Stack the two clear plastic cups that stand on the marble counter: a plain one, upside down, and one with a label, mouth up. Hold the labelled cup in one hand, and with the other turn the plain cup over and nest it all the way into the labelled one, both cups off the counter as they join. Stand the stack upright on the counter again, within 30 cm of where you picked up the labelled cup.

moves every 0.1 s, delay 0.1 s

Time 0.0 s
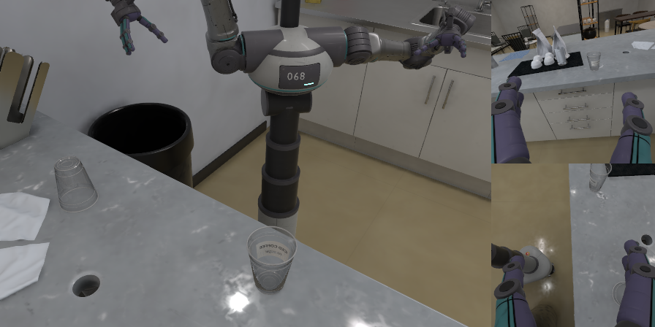C538 R450582457552573456444491418083t500450596i508549597m492549597e479553497 L614592473446514417421524556083t500550596i508451597m492451597e634623550

hold
Lt500502499i500498499m500498499
Lt500509496i500491496m500491496
Lt500516489i500483489m500483489
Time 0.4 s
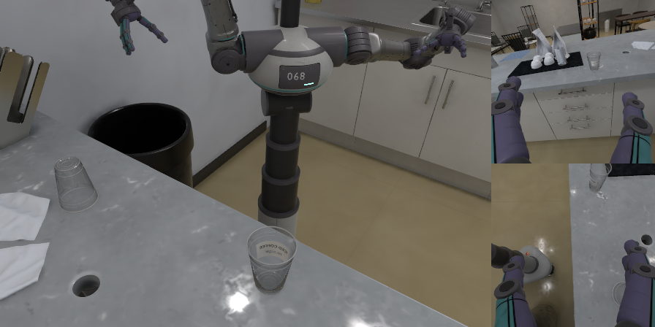C538 R450582457552573456444491418083t500450596i508549597m492549597e479553497 L614592473446514417421524556083t500553595i508448596m492448596e634623550

Lt500519485i500480485m500480485
Lt500515487i500485487m500485487
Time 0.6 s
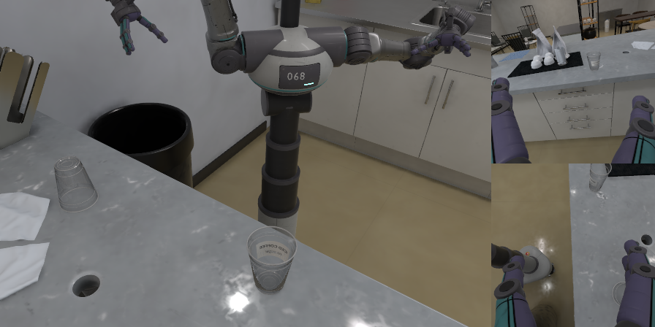C538 R450582457552573456444491418083t500450596i508549597m492549597e479553497 L614592473446514417421524556083t500564587i508436588m492436588e634623550

hold
Lt500504496i500496496m500496496
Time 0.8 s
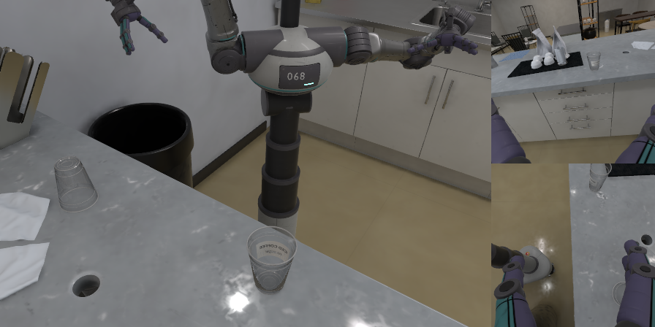C538 R450582457552573456444491418083t500450596i508549597m492549597e479553497 L614592473446514417421524556083t500572580i508429582m492429582e634623550

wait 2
R498501500499504499500
R494504499497510497500
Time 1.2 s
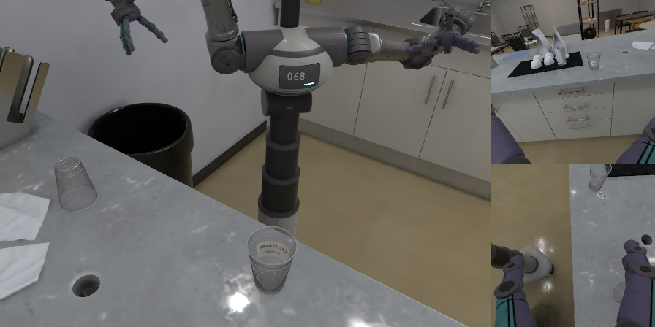C538 R450582457552573456443491418083t500450596i508549597m492549597e479552498 L614592473446514417421524556083t500573579i508427580m492427580e634623550

R491507498496517495500e504500498
R488510498495522493500e507501493
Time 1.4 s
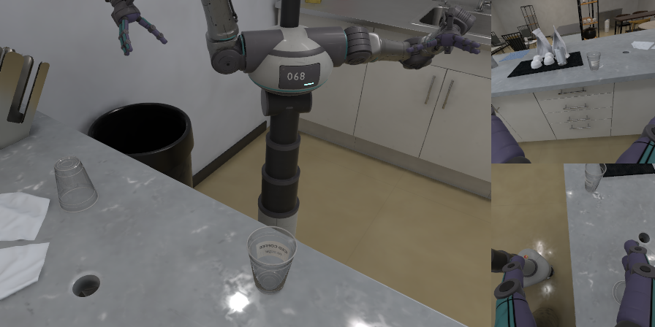C538 R448583457550570449436491424083t500450596i508549597m492549597e479552498 L614592473446514417421524556083t500573579i508427580m492427580e634623550

R486511498493526493500e508502488
R485513498492528492500e508503488
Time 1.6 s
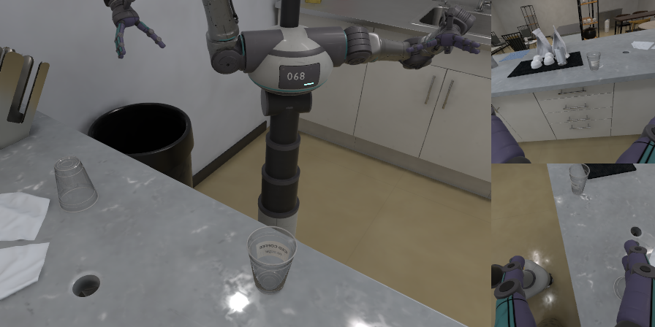C538 R446584457546567441426492433083t500450596i508549597m492549597e480553497 L614592473446514417421524556083t500573578i508427580m492427580e634623550

R485514498492528491500e508505486
R485515499492528491500e507505486
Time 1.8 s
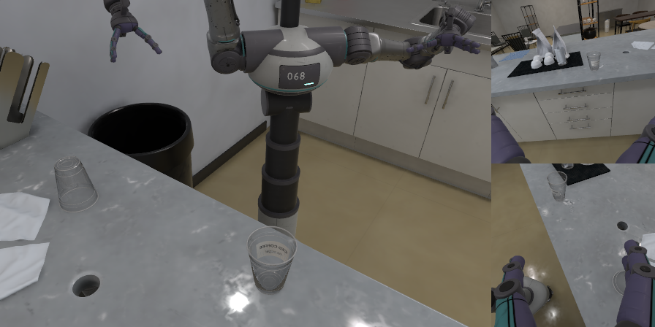C538 R443587456536561429414493450083t500450596i508549597m492549597e482553494 L614592473446514417421524556083t500573578i508427580m492427580e634623550

R485516499492527491500e505504489
R485517500492527491500e504505486
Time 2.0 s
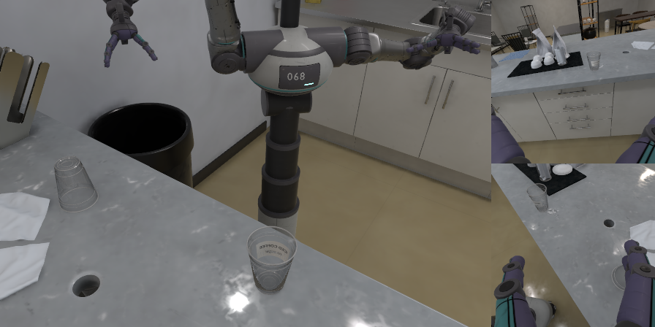C538 R439591455521553418403498474083t500450596i508549597m492549597e484555490 L614592473446514417421524556083t500573578i508427580m492427580e634623550

R485519500491527491500e503508483
R484520500490527491500e500507486
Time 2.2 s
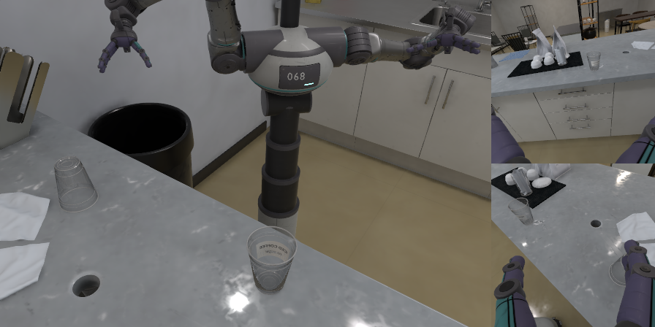C538 R436594455511548413401502489083t500450596i508549597m492549597e484555488 L614592473446514417421524556083t500573578i508427580m492427580e634623550

R482524501489527492500e495506490
R480529502488527493500e488506491
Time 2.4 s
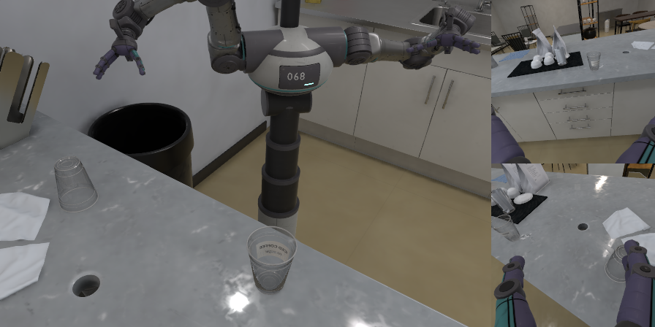C538 R432598455496541409401509508083t500450596i508549597m492549597e484557485 L614592473446514417421524556083t500573578i508427580m492427580e634623550

R478536502488525495500e477510489
R477543503489521498500e464516488
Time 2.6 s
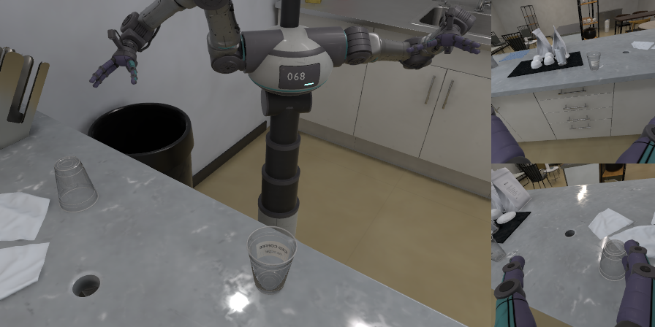C538 R427606456476532408406517531083t500450596i508549597m492549597e479560482 L614592473446514417421524556083t500573578i508427580m492427580e634623550

R477547504492514504500e453524489
R479548503495507510500e448531493
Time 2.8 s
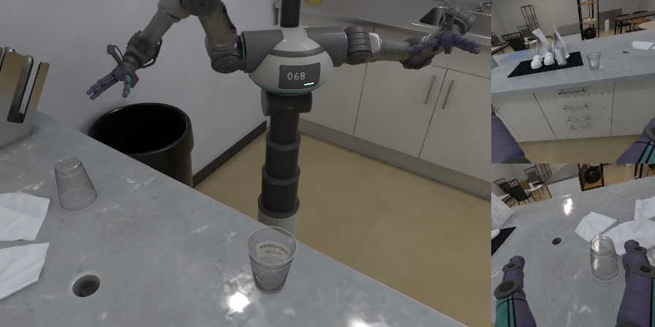C538 R423613456466527410411520540083t500450596i508549597m492549597e474562481 L614592473446514417421524556083t500573578i508427580m492427580e634623550

R483545502499502514500e453535494
R487540500503498515500
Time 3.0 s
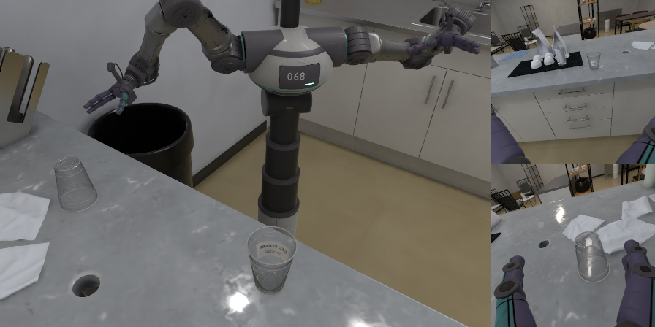C538 R418623457459521411412516545083t500450596i508549597m492549597e463568479 L614592473446514417421524556083t500573578i508427580m492427580e634623550

R492534498504497512500
R495528497
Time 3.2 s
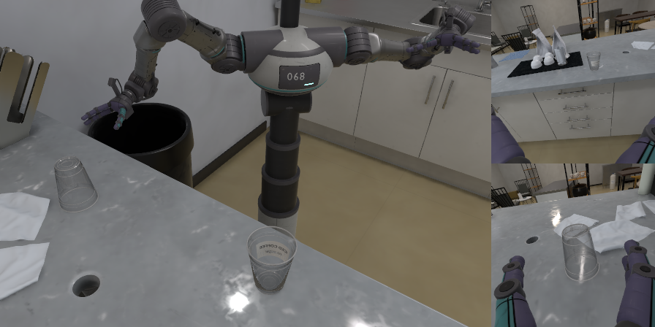C538 R415632457457518411410506544083t500450596i508549597m492549597e455576477 L614592473446514417421524556083t500573578i508427580m492427580e634623550

R497519498
hold
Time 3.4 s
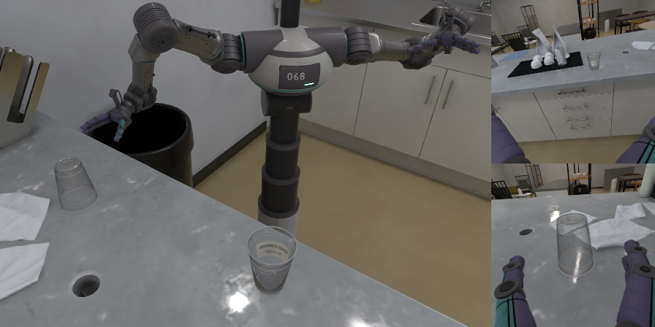C538 R414638456458517411410500543083t500450596i508549597m492549597e451581477 L614592473446514417421524556083t500573578i508427580m492427580e634623550

hold
hold
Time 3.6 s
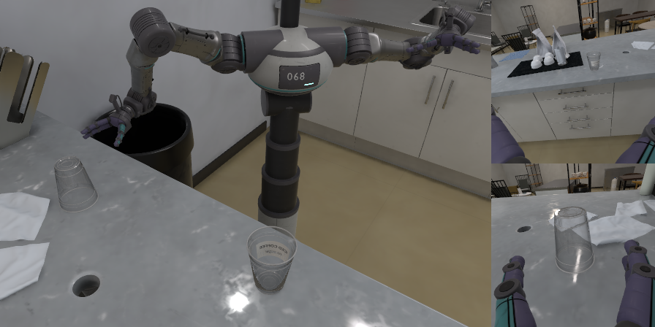C538 R414640456458517411410500543083t500450596i508549597m492549597e449583477 L614592473446514417421524556083t500573578i508427580m492427580e634623550

hold
R497505493
R494511485
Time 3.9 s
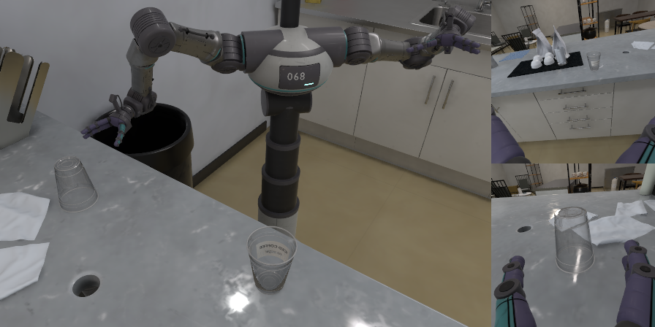C538 R414640456458517411410500543083t500450596i508549597m492549597e449583477 L614592473446514417421524556083t500573578i508427580m492427580e634623550

R491515479
R489516475
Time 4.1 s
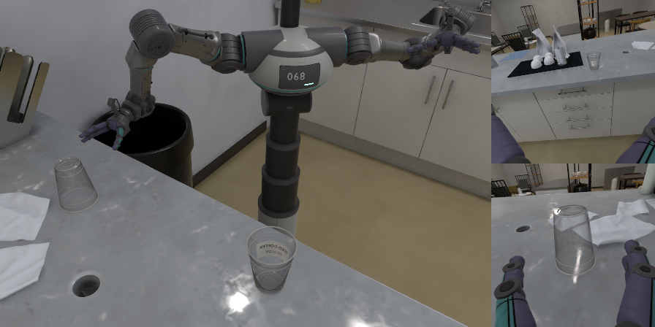C538 R412643452458517411410500543083t500450596i508549597m492549597e448585477 L614592473446514417421524556083t500573578i508427580m492427580e634623550

R488515473500500501500
R488513473
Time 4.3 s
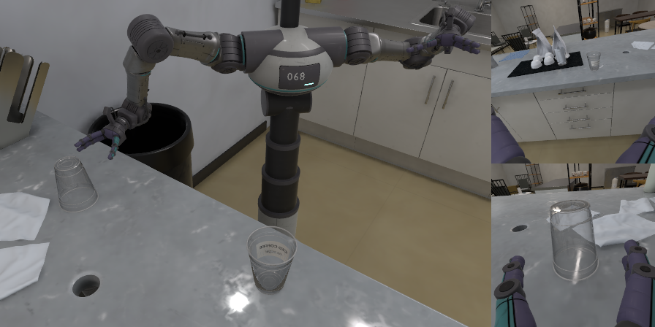C538 R410647446458517411410500543083t500450596i508549597m492549597e447588476 L614592473446514417421524556083t500573578i508427580m492427580e634623550

R488509475
R489506477
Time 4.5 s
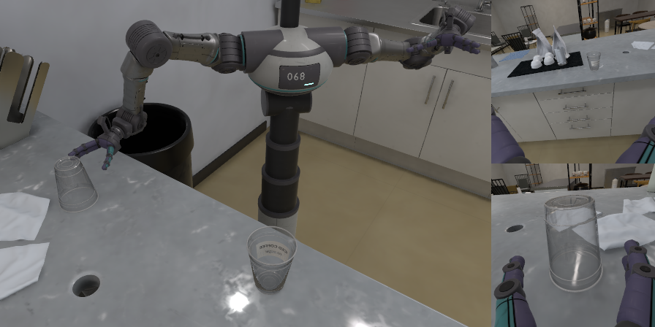C538 R407649440458517411410500543083t500450596i508549597m492549597e446591476 L614592473446514417421524556083t500573578i508427580m492427580e634623550

R491504480
R492502483t500502500i500498500m500498500
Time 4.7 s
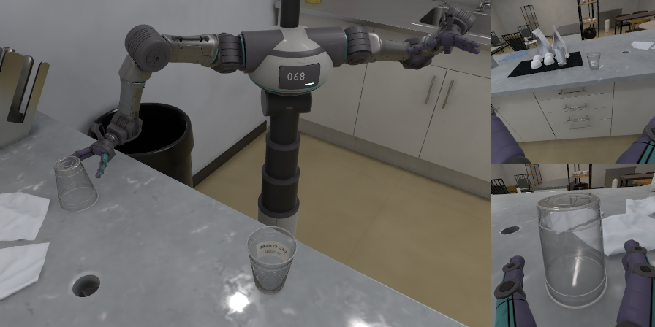C538 R405650437458517411410500543083t500450596i508549597m492549597e446592476 L614592473446514417421524556083t500573578i508427580m492427580e634623550

R493500486t500504501i500497501m500497501
R495500489t500515504i500489503m500489503
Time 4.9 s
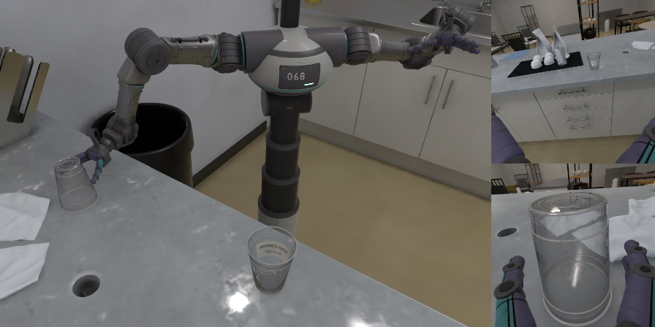C538 R404651433458517411410500543083t500451596i508549597m492549597e445593475 L614592473446514417421524556083t500573578i508427580m492427580e634623550

Rt500501500i500499500m500499500
Rt500509502i500493502m500493502
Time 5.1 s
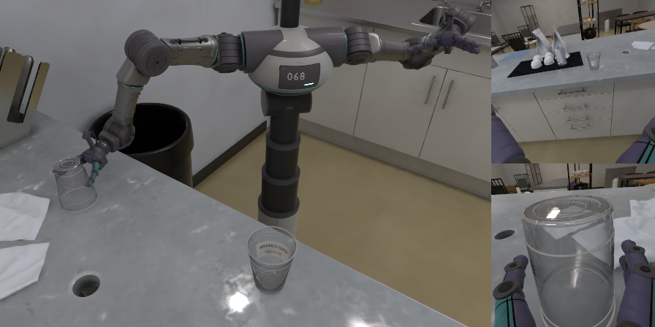C538 R402651430458517411410500543073t500458598i508543599m492543599e445594475 L614592473446514417421524556083t500573578i508427580m492427580e634623550

Rt500494497i500504498m500504498
hold
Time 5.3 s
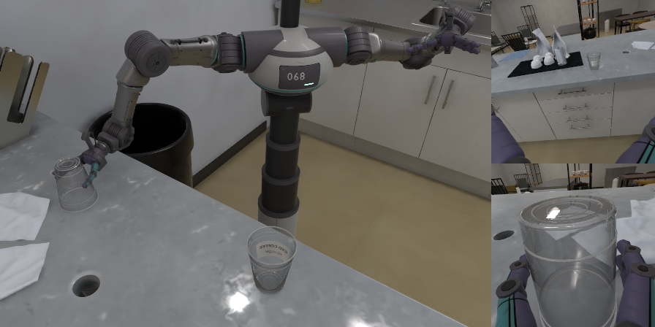C538 R402651430458517411410500543074t500458598i508543598m492543598e445594475 L614592473446514417421524556083t500573578i508427580m492427580e634623550

Rt500495498i500504498m500504498 Lt500499502i500502502m500502502
Rt500502499i500498499m500498499 Lt500495505i500505505m500505505
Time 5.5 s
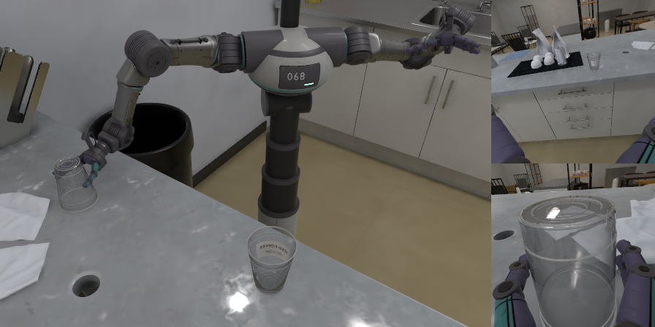C538 R402651430458517411410500543077t500456597i508544598m492544598e445594475 L614592473446514417421524556083t500573578i508427580m492427580e634623550

Rt500506500i500496500m500496500 Lt500496504
Ri500496500m500496500 Lt500497503i500505504m500505504
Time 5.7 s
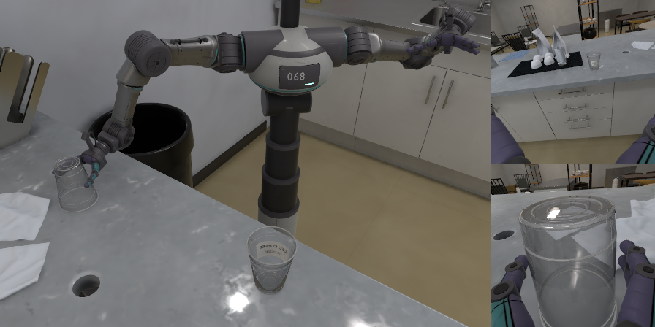C538 R403651430458517411410500543078t500455596i508545597m492545597e445594475 L614592473446514417421524556083t500571581i508429582m492429582e634623550

Rt500504500i500496500m500496500 Lt500498502i500504503m500504503
Rt500502500i500496500m500496500 Li500503502m500503502
Ri500496500m500496500 Lt500498501
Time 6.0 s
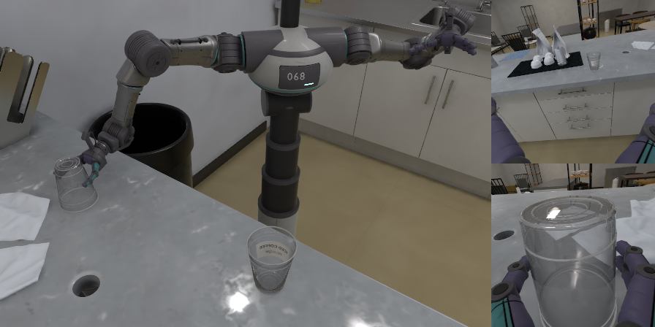C538 R403651430458517411410500543067t500461596i508539597m492539597e445594475 L614592473446514417421524556083t500568584i508434586m492434586e634623550

Rt500502500i500496500m500496500
Rt500503500i500496500m500499500 Lt500498501
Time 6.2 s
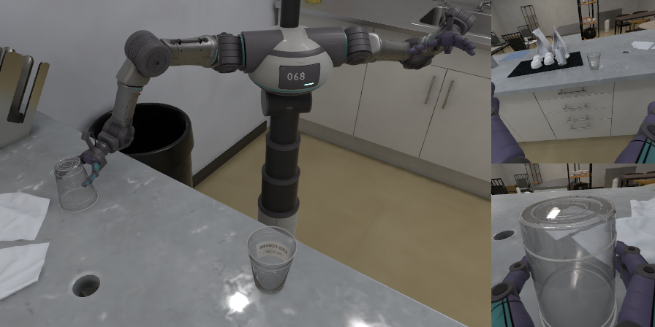C538 R403651430458517411410500543066t500461596i508537597m492538597e445594475 L614592473446514417421524556083t500566585i508435587m492435587e634623550

Rt500498500i500496500m500501500 Lt500498502i500502502m500502502
Ri500496500 Lt500499501i500500499m500500499
Rt500504500i500498500m500496500 Li500500499m500500499
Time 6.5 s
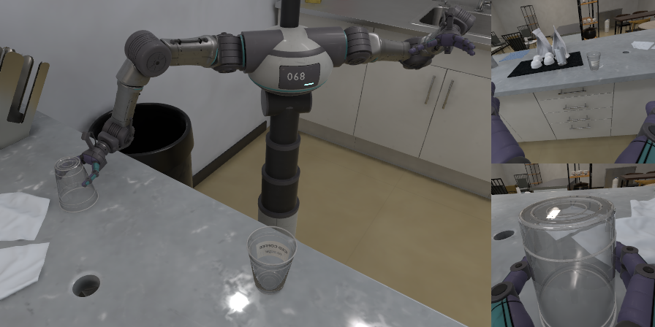C538 R403651430458517411410500543065t500461596i508536597m492539597e445594475 L614592473446514417421524556083t500566585i508435587m492435587e634623550

R500499500i500498500 L499500499i500499499m500499499
R501495499t500506500i500497500m500495500 L494504493500501501500
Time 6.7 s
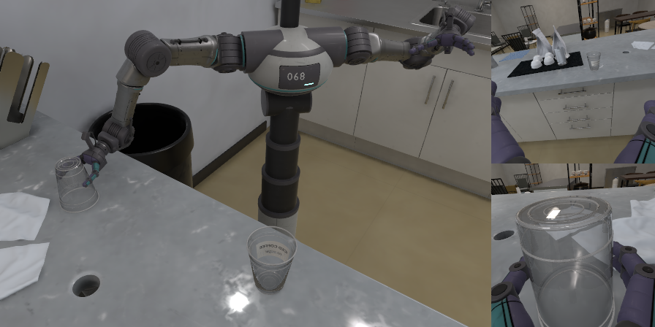C538 R403651430458517411410500543065t500460596i508535597m492538597e445594475 L614592473446514417421524556083t500565586i508437587m492437587e634623550

R503490499i500495500 L488509486501502501500
R508485499 L480514479501503502500
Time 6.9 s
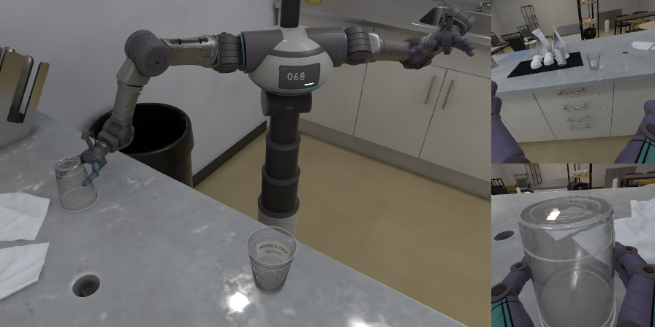C538 R403649430458517411410500543063t500461596i508535597m492537597e446592475 L612593471445514418421524557083t500565586i508436587m492436587e635622549

R515482498500499500500t500505501 L474518473501504503500
R525481497500494500500 L469522470501504503500
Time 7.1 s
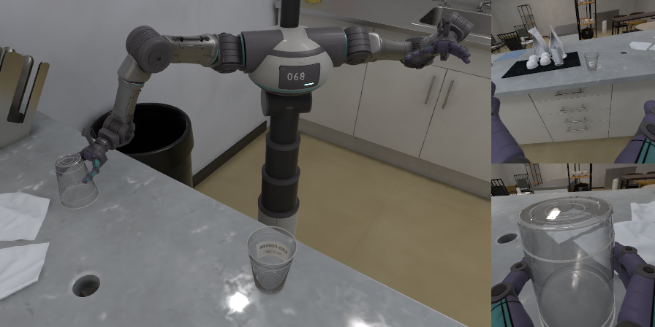C538 R404647430458517411410500543063t500461596i508534597m492537597e447590475 L609596468443514419422523558083t500565586i508435587m492435587e635622548

R534483496500489500500 L466524469502505503500
R541485495500483500500 L465524471502505504500
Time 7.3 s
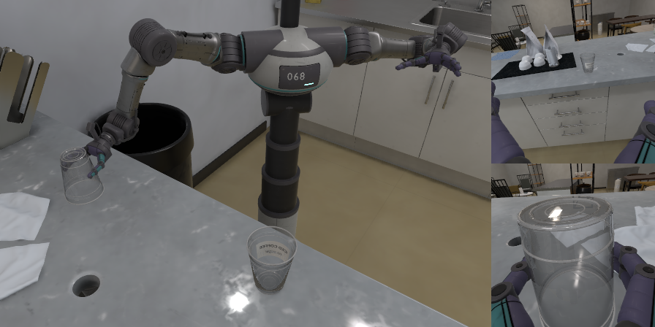C538 R411642429463517409407500538063t500461596i508534597m492536597e452584474 L600602460440513421424520562083t500565586i508435587m492435587e638616542

R547488494500479500500 L464523472501505504500
R550491493500475500500 L466522475501504503500
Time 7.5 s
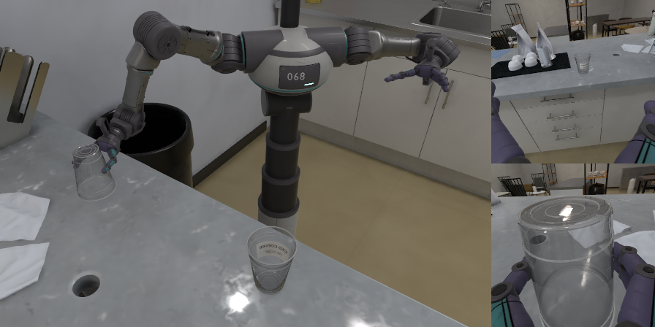C538 R421639428476517405403499525063t500462596i508534597m492536597e454581474 L593607454436512424426516565083t500565586i508435587m492435587e639611535

R551493493500473500500 L469522478501504503500
R551494493500473500500 L471521481501504503500
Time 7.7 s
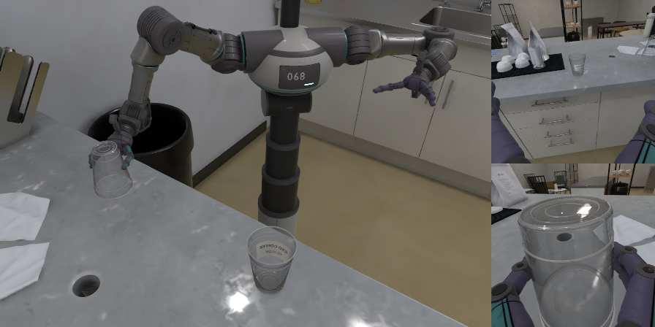C538 R432638426494517402400499506062t500462596i508534597m492536597e457579473 L585612448434512426428514567083t500565586i508435587m492435587e639606527

R552496493500473500500e514496492 L472520482502503503500
R552497493500473500500e515499490 L473519484501503503500
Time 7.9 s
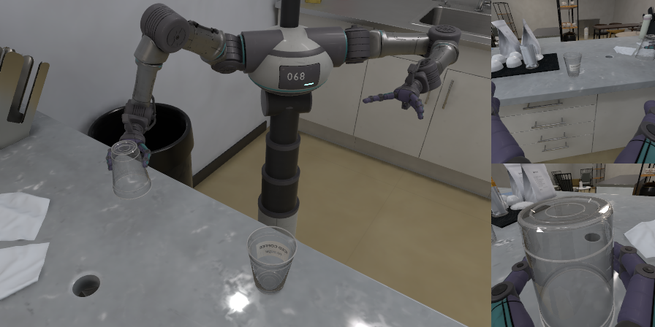C538 R440637425508517402400499491062t500462596i508534597m492536597e458578473 L581615445432511428429513569083t500565586i508435587m492435587e639606524

R551498493500473500500e515500491 L474519486501504503500
R551499492500473500500e516501491 L475519487501504502500
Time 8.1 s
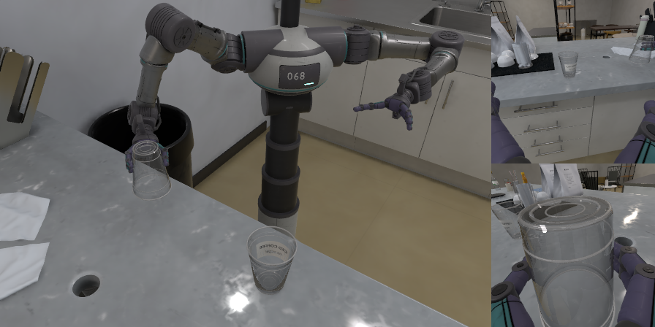C538 R454636423532517407406499467062t500462596i508534597m492536597e463578470 L573620441429510430431510571083t500565586i508435587m492435587e637611513

R552499492500473500500e517502490 L475518488501503502500
R552499492500474500500e518502490 L476518489501503503500e489514476
